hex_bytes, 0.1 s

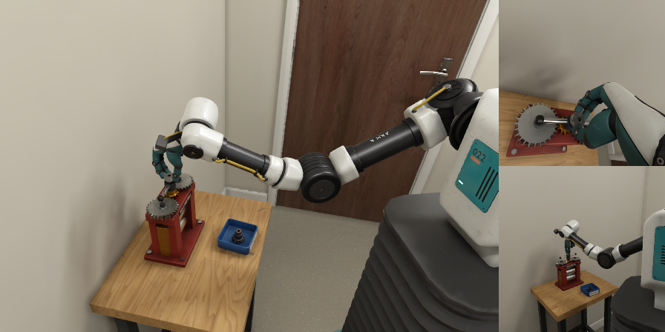R -187 540 722, 0 100 -1, -82 1 58, 19, tips 14 29 124, 24 65 125, 6 62 124, -10 40 58, -22 40 53. Base. Camera 789, 3 57 82, 100 -4 0

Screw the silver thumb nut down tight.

8008008007EA800A32F5B7FF7EC8027FE81480380880D8018028087EC800800800800800800
